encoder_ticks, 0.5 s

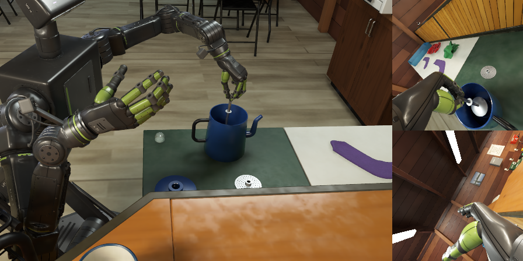R joints 33 39 19 136 -124 43 -70, 396 -250 561, 32 82 47, 84 -47 27, 96, tips 15 -12 123, 21 106 124, 4 106 125, -13 107 122, -28 104 102. L joints 101 60 -86 107 78 -72 38, 518 246 241, -2 -1 -100, -98 20 2, 1, tips 16 -38 124, 24 -52 126, 6 -55 126, -10 -42 59, -22 -40 54. Torso joints 386. Base. Camera 638 -825 909, -17 77 -61, 97 25 6
2426,2495,2268,3595,634,2534,1249,96,15,-12,123,21,106,124,4,106,125,-13,107,122,-28,104,102,3195,2726,1070,3262,2933,1232,2486,1,16,-38,124,24,-52,126,6,-55,126,-10,-42,59,-22,-40,54,386,0,0,2048

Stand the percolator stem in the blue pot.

2430,2496,2267,3595,633,2536,1252,96,15,-12,123,21,106,124,4,106,125,-13,107,122,-28,104,102,3132,2714,999,3250,2875,1316,2507,0,16,-45,122,24,-50,125,6,-51,124,-11,-42,59,-21,-40,55,385,0,0,2048
